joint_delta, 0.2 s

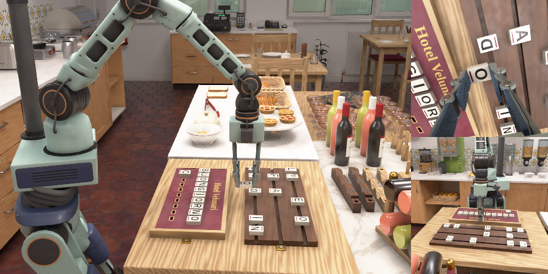R joints 29 37 16 100 -14 45 -79, 514 -147 73, 0 0 -100, 95 -30 0, 35. Torso joints 403. Base. Camera 131 -1329 629, 21 92 -33, 97 -22 -1

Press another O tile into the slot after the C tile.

R479448506586505468535491
